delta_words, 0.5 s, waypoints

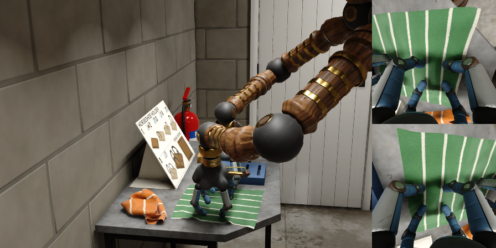R 120 655 1515, -6 97 -25, -86 -18 -48, 68, tips 0 -43 179, 44 0 179, 0 44 179, -43 0 179. L 81 655 1367, 6 97 24, 51 18 -84, 65, tips 0 42 179, 45 0 179, 0 -43 179, -44 -1 179. Base. Camera 682, -1 26 97, 100 3 0

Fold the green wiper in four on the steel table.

R right 1 down 3 away 6 tipaway 0 close 15t500507500i491500500m500491500r508500501 L left 1 down 3 near 5 tipaway 0 close 18t500491501i489500500m500511500r509501501 B500500500
